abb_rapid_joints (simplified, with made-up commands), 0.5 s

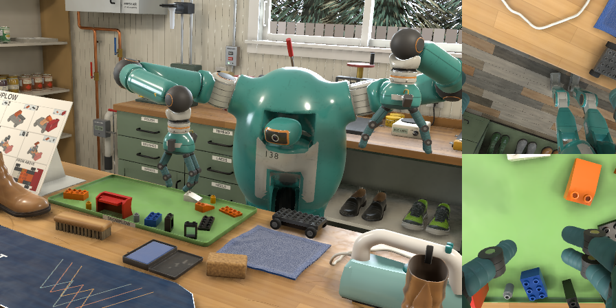R joints 92 79 -78 111 99 -83 -22, 429 -277 86, 0 1 -100, 27 96 1, 41, tips 0 -29 146, 12 29 147, -12 29 147. L joints 101 67 -61 84 -78 110 -47, 493 271 255, 0 1 -100, 0 -100 -1, 126, tips 0 75 145, 12 -74 147, -12 -74 147. Torso joints 479. Base. Camera 1728 71 541, -95 -15 -26, -17 99 4
T_ROB_R: MoveAbsJ [91.8,79.0,-78.5,111.4,99.5,-82.5,-22.5], v10, fine, tool0;
T_ROB_R: g_MoveTo 41.0;
T_ROB_R: Set_thumb [0.0,-29.5,145.8];
T_ROB_R: Set_index [11.5,28.7,146.8];
T_ROB_R: Set_middle [-11.5,28.6,146.8];
T_ROB_L: MoveAbsJ [101.4,67.3,-61.2,84.2,-77.6,109.9,-47.2], v10, fine, tool0;
T_ROB_L: g_MoveTo 126.1;
T_ROB_L: Set_thumb [0.0,75.1,145.4];
T_ROB_L: Set_index [11.5,-74.0,146.6];
T_ROB_L: Set_middle [-11.5,-74.0,146.6];
Set_torso [479.0];
Set_base [0.0,0.0,0.0];

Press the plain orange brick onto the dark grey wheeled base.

T_ROB_R: MoveAbsJ [85.6,94.4,-78.1,103.8,102.1,-81.8,-9.4], v300, fine, tool0;
T_ROB_R: g_MoveTo 40.4;
T_ROB_R: Set_thumb [0.0,-29.4,145.4];
T_ROB_R: Set_index [11.5,28.1,146.2];
T_ROB_R: Set_middle [-11.5,28.1,146.2];
T_ROB_L: MoveAbsJ [101.3,67.2,-61.3,84.1,-77.6,109.9,-47.2], v10, fine, tool0;
Set_base [0.0,0.1,0.0];
